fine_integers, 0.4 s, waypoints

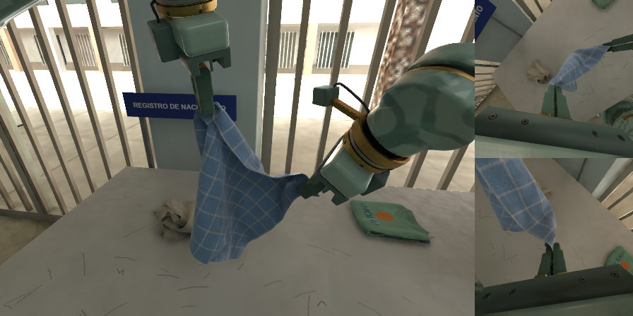R 550 -60 242, 45 39 -80, 83 -51 22, 2. L 550 106 378, 38 1 -92, -77 -55 -32, 2. Base. Head 8 26. Camera 228 13 450, 89 13 -44, 14 -99 0
55050,-5979,24194,-24665,-15036,-9421,180,55024,10643,37834,-25621,13769,-5014,208,0,0,0,1403,4543

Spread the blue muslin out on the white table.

55090,-8423,26293,-24709,-18006,-8253,0,54950,10637,36386,-23796,16041,-4843,0,1,13,0,1409,4547
